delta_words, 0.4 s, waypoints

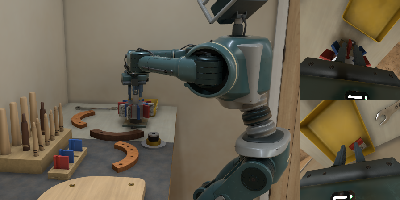R -64 444 1839, 0 100 0, -91 0 40, 24. L -80 415 1664, -4 98 18, 98 0 21, 21. Base. Camera 1271, 0 25 97, 100 -1 0

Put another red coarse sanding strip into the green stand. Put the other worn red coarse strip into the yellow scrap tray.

R left 3 up 29 near 35 L left 22 up 76 near 68 tipnear 1 ccw 8 tipright 3 B500500500
